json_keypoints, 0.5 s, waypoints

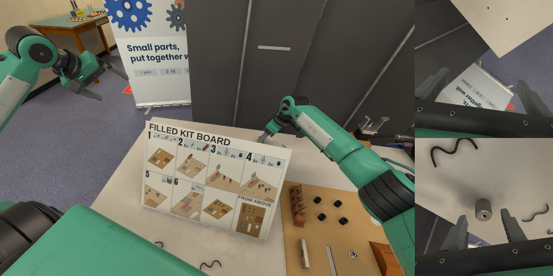R 770 49 828, 9 33 -94, -96 28 0, 55. L 490 550 1095, 65 -6 -76, -53 67 -51, 110. Base. Camera 130 37 1386, 65 30 -70, 42 -91 0
{"right": {"points": [758.4, 8.7, 940.4, 805.4, 38.1, 827.7, 733.9, 59.2, 828.0]}, "left": {"points": [412.0, 557.3, 1186.2, 455.1, 593.7, 1061.9, 524.7, 506.3, 1128.5]}, "base": [0.0, 0.0, 0.000]}

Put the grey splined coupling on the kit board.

{"right": {"points": [760.9, 15.5, 918.3, 808.0, 44.8, 805.5, 736.5, 66.0, 805.9]}, "left": {"points": [412.1, 557.2, 1186.3, 455.2, 593.5, 1062.0, 524.7, 506.1, 1128.5]}, "base": [0.2, -0.1, 0.000]}
